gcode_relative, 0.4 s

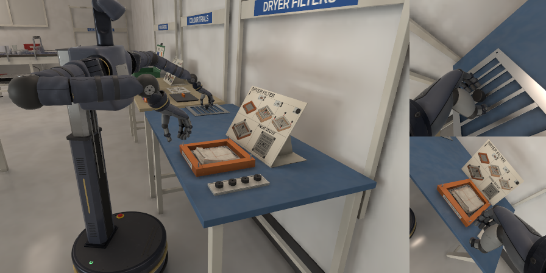R 422 -332 1042, 0 0 -100, 70 72 0, 30, tips 15 24 124, 21 69 125, 4 69 125, -12 69 122, -28 72 109. L 440 695 895, 0 0 -100, -91 -41 0, 46, tips 15 -16 124, 21 -77 125, 4 -77 125, -12 -78 121, -27 -80 109. Base. Camera 618 -1222 1388, -9 93 -36, 99 10 0

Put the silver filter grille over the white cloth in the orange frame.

T2 G91 G1 X-1.3 Y2.0 Z-0.5 A0.0 B0.0 C0.0 S21.9
T2 M100 (thumb) -0.1 -13.4 0.0
T2 M100 (index) 0.0 12.8 0.0
T2 M100 (middle) 0.0 12.2 0.1
T2 M100 (ring) 0.0 13.2 0.0
T2 M100 (little) -0.1 11.8 0.0
